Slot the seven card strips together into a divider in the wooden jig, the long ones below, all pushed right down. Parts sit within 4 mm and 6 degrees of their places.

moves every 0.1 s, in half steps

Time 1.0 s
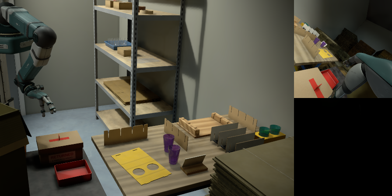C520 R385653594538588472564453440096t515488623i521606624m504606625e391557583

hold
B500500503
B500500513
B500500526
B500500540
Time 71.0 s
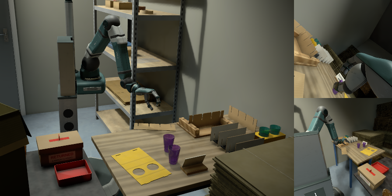C520 R520656637542576451565437457037t516520624i521572625m504572625e454552694

R493474501496504463500i500499500
R496486501495502480500t500502500i500498500m500499500
Rt499499500i500501500m499500500
Rt499500500i500501500
R500500500500500500500i500501500
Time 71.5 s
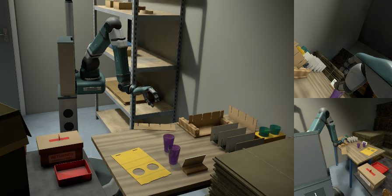C520 R520651638557564448547423457034t515522624i521572625m504572625e456554691

hold
Rm501500500 B501500496
B503500489
B506500480
R500502497 B509500471
B511500463
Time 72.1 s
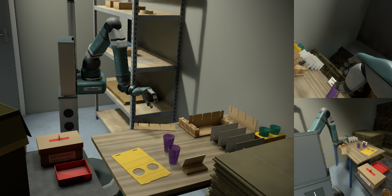C520 R518651634555564446546423455034t515522624i521572625m504572625e456554689

B513499456
B515499449
B518499442
R500500500 B520499437
B521499431
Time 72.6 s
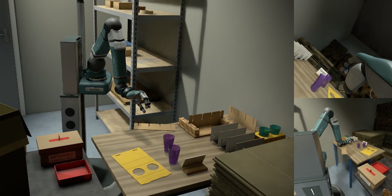C520 R506651613543564436536423447034t515522624i521572625m504572625e457554680

R498500499 B522498425
B523498421
R498500499500500500500 B525498419
B526498417
B526498414
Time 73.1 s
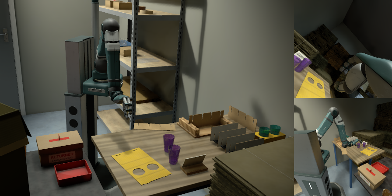C520 R483651590523564427519423439034t515522624i521572625m504572625e454554668

B526498412
B527498412
B527498412
B526498414
B525498416
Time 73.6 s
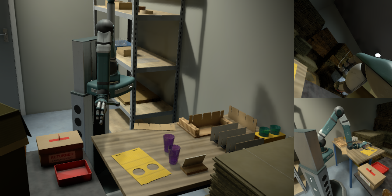C520 R450651572499564423499423436034t515522624i521572625m504572625e448554656

B524498419
B523498423
B522498428
B521498433
R500500500 B519498439
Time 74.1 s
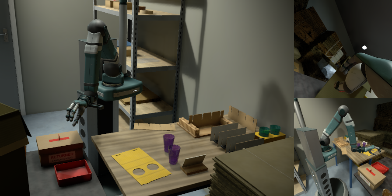C520 R422651567480564426483423438034t515522624i521572625m504572625e439554647

B516498445
B514499453
R500498500 B512499460
B510499467
B507499475
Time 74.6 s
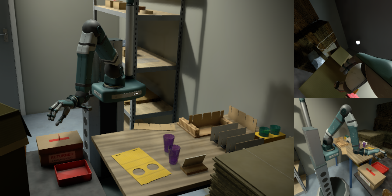C520 R400651566467564431472423442034t515522624i521572625m504572625e433554643

B505499483
R503500501 B503499491
B497499497
B488499500
B476499498
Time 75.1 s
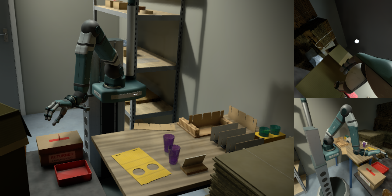C520 R397651568465564432471423443034t515522624i521572625m504572625e432554644

B465500494
B455500491
B446500492
B439500494
B434500493
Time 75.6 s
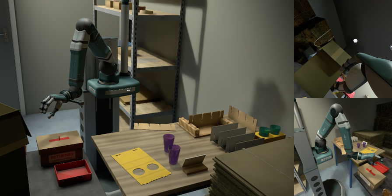C520 R384651589465564432471423443034t515522624i521572625m504572625e419554665

B431501493
B429501493
R500500500 B430501494
B432501495
B437501495
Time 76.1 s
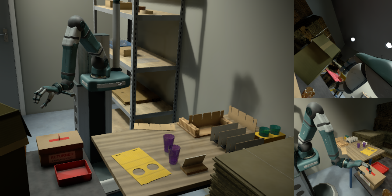C520 R364651621464564432470423444034t515522624i521572625m504572625e401554696

B443501497
B452501498
B461501499
B471501500
B482501501
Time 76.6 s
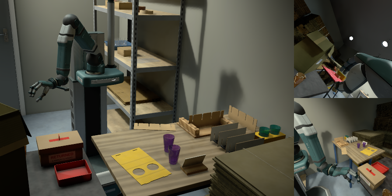C520 R352651642463564433469423444034t515522624i521572625m504572625e389554717

hold
hold
hold
hold
hold
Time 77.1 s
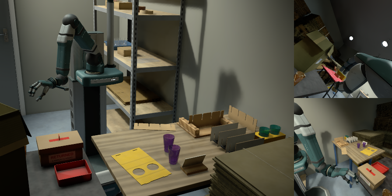C520 R351651643463564433469423444034t515522624i521572625m504572625e388554718

hold
B500500500
E510501
E532504
E564509
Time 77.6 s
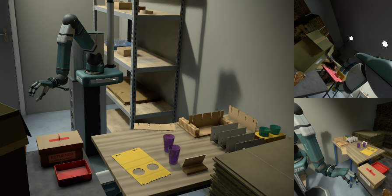C520 R351651643463564433469423444034t515522624i521572625m504572625e388554718

E598514
E627518
E647520
E656521
E653521
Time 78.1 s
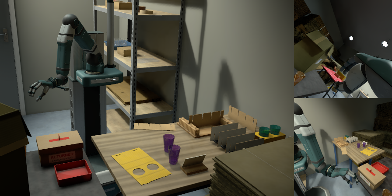C520 R351651643463564433469423444034t515522624i521572625m504572625e388554718

E639519
E615516
E581511
hold
hold
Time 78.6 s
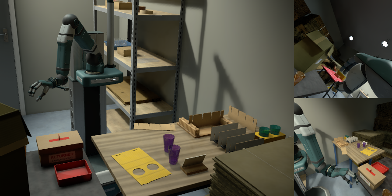C520 R351651643463564433469423444034t515522624i521572625m504572625e388554718

hold
hold
hold
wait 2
R528502488500494500500
R557504474499486501500
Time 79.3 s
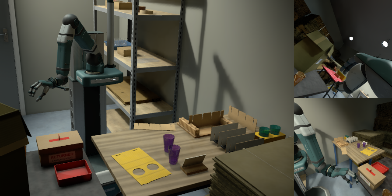C520 R353651643464564432470423443034t515522624i521572625m504572625e389554718

R583508463496480502500
R597508459496478502500
R609510462497476500500
R613510466497476500500
R615510470497474500500
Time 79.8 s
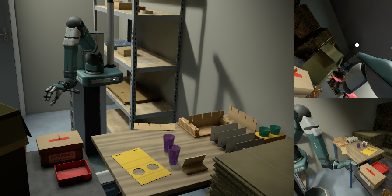C520 R378653633477562425482421441034t515522624i521572625m504572625e397557711

R615508475497474500500
R618508481497474500500
R618508484496474502500
R618510489494474500500
R619510495496474499500
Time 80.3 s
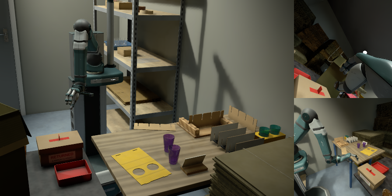C520 R407655628493559420496419441034t515522624i521572625m504572625e410560705

R619508501496474499500
R619508506497474500500
R618510511497474500500
R618510516496474499500
R616510522497474497500
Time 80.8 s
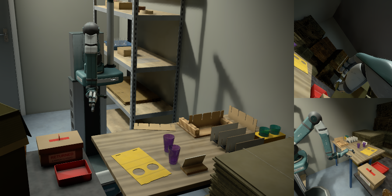C520 R438658630511557418508418444034t515522624i521572625m504572625e423564702

R614508526499476499500
R615508532497474500500
R613510536496474499500
R612510541497474497500
R608510545497474497500
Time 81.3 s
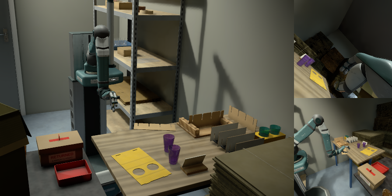C520 R464660637528554421518416449034t515522624i521572625m504572625e438567703

R605514551496476499500
R604516555496476499500
R600522560497476497500
R596526561496476496500
R587534561496478496500
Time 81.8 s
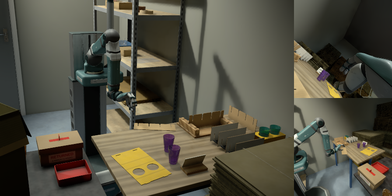C520 R492665652546551428528414457034t515522624i521572625m504572625e453574706

R579542559496478496500
R565554554496482496500
R551566545494486495500
R531580528494490495500
R515586514494496495500
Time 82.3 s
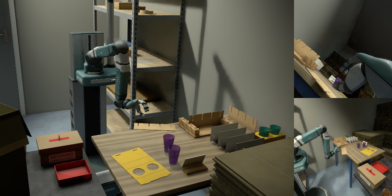C520 R508679664558545432530411466034t515522624i521572625m504572625e467592705

R503574506496498496500
R500552503497500497500
R500528503499500499500
hold
hold
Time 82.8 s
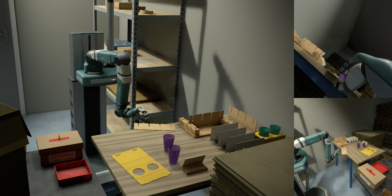C520 R508691665560542432528409468034t515522624i521572625m504572625e470606703

hold
R512500484
R524500471499500499500
R531500463
R531500466
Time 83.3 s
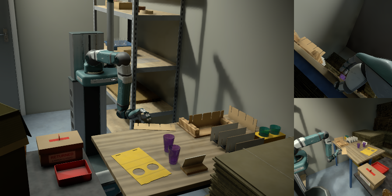C520 R512691660560541431527409469034t515522624i521572625m504572625e470607703

R530500468499500499500
R524500471
R515500481
hold
hold
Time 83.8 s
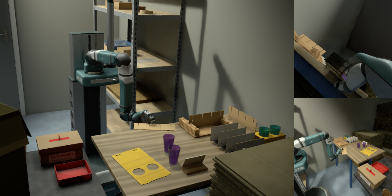C520 R518691654560541431527409470034t515522624i521572625m504572625e470608703

hold
Rt500504500i500495500m500495500
hold
Rt500504500i500495500
Rt500504500i500495500m500495500
Ri500495500m500495500
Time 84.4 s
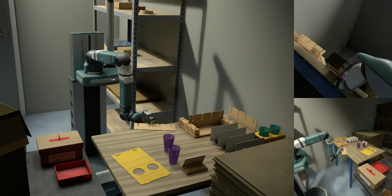C520 R518691654560541431527409470024t515526624i521566625m505566625e470608703

Rt500503500i500495500m500495500
Rt500504500i500495500m500495500
Rt500504500i500495500m500495500
Rt500504500i500495500m500495500
Rt500504500i500495500m500495500
